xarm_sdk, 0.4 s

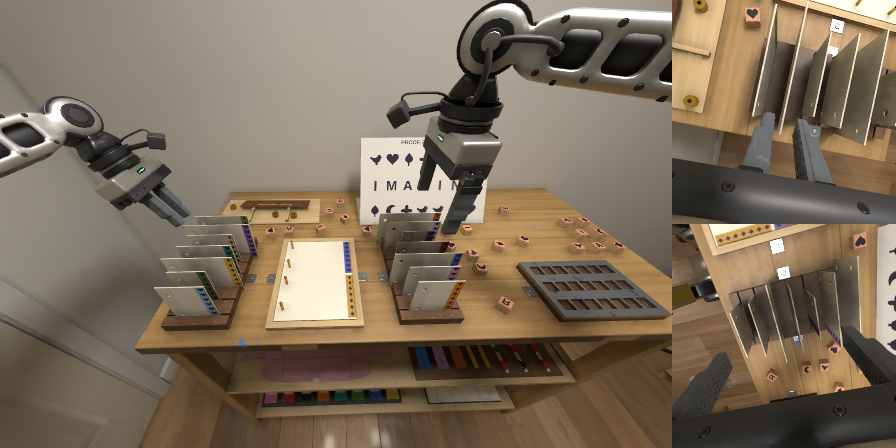R 425 -179 216, 0 0 -100, 100 -1 0, 110. L 511 317 132, 0 -41 -91, -100 1 0, 20. Base. Head -2 40. Camera 125 -3 430, 76 -3 -65, -3 -100 0
right.set_servo_cartesian([425.0, -179.1, 215.6, 179.9, 0.1, 89.2])
right.set_gripper_position(850)
left.set_servo_cartesian([510.7, 317.4, 132.4, -179.9, -24.1, -90.5])
left.set_gripper_position(154)
base.move(0.0, 0.0, 0.0)
head.move(-2.0, 40.4)

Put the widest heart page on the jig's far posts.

right.set_servo_cartesian([424.9, -179.0, 215.7, 179.9, 0.1, 89.2])
left.set_servo_cartesian([510.7, 317.3, 115.5, -179.9, -24.0, -90.5])
